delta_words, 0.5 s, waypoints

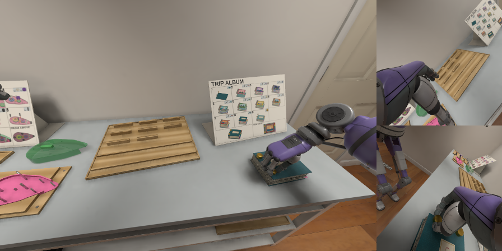R 294 390 270, 0 100 1, -100 0 -10, 15, tips 16 32 124, 23 61 125, 6 62 125, -10 40 65. L -344 90 160, 0 100 0, -16 0 -99, 96, tips 15 12 123, 21 -106 124, 4 -106 125, -13 -107 122. Base. Head 9 36. Camera 452, 0 59 80, 100 0 0

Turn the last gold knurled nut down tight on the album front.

R near 1 cw 29 close 15t501515496i499492497m499492497r500500495 L up 1 near 1 tipaway 0 B500500500 E499500
